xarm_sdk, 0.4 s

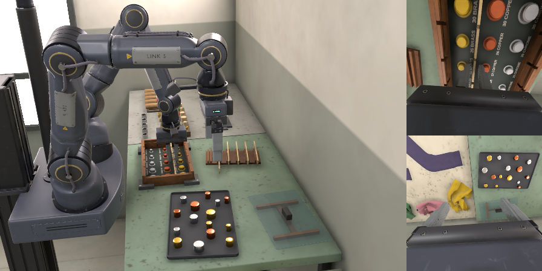R 427 -369 364, 0 0 -100, 0 100 0, 110. L 353 205 33, 0 0 -100, -100 0 0, 16. Base. Camera 291 -1314 840, 11 90 -43, 99 -13 -3
right.set_servo_cartesian([427.0, -369.3, 364.0, 180.0, -0.1, 180.0])
right.set_gripper_position(850)
left.set_servo_cartesian([353.4, 205.0, 33.4, -179.9, 0.3, -89.8])
left.set_gripper_position(125)
base.move(0.0, 0.0, 0.0)

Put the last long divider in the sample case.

right.set_servo_cartesian([427.2, -369.2, 363.8, 180.0, -0.1, 180.0])
left.set_servo_cartesian([353.7, 205.3, 55.9, -179.9, 0.2, -89.8])
base.move(-0.1, 0.1, 0.0)
